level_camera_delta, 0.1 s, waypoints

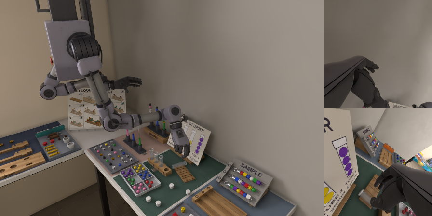R 82 707 1001, -10 99 8, 47 11 -87, 28, tips 15 25 124, 22 68 126, 5 68 125, -11 40 66, -27 38 59. L -196 456 1386, 76 22 -62, -65 37 -67, 96, tips 15 12 123, 26 -105 124, 5 -106 125, -16 -106 121, -40 -102 103. Base. Camera 1560, -1 41 91, 100 3 0

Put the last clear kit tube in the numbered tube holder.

R508525502487509508499t500499500i500500500r500500499l500500499 L501500500501500500500t500500500r500500500 B500500500
